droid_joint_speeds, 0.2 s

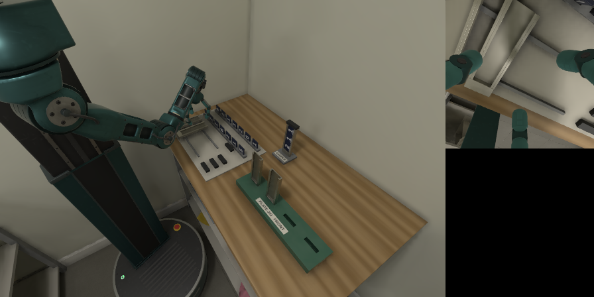R joints -100 37 87 36 -100 130, -74 486 962, -1 1 -100, 96 -27 -1, 82, tips 0 -50 153, 42 24 152, -42 24 152. Torso joints 692. Base. Camera 616 -28 1551, -52 51 -69, 73 68 -5

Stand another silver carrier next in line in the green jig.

[-0.11, 0.02, -0.36, -0.10, 0.30, -0.05, 0.44, 0.000, 0.000, 0.000, 0.000, 0.000, 0.000, 0.000, 0.000, 0.000, 0.000, 0.000, 0.000, 0.00]
